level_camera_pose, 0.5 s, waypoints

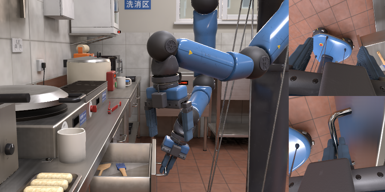R 78 451 1154, -39 92 2, -92 -39 3, 10. L 67 214 803, 11 99 6, -81 5 58, 94. Camera 493, 0 14 99, 100 0 0
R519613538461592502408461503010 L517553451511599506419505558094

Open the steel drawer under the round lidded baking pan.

R546613537475597500403475504000 L517553451510599506419505558094
